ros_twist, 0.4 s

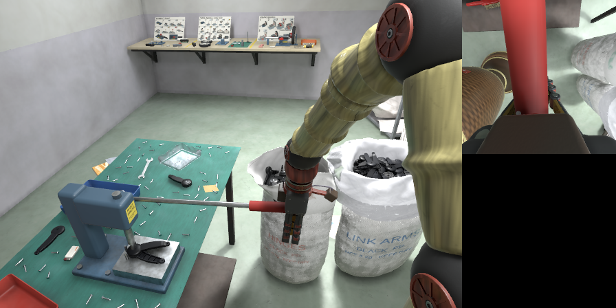R 317 -326 906, 5 -3 -100, 33 -94 5, 17. Base. Camera 123 233 1532, 48 -70 -53, -84 -55 -4

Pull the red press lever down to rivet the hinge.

twist: {linear: {x: -0.006, y: 0.010, z: 0.002}, angular: {x: 0.07, y: 0.07, z: 0.01}}
gripper: {position: 0.017}
cmd_vel: {linear: {x: 0.000, y: 0.000}, angular: {z: 0.000}}
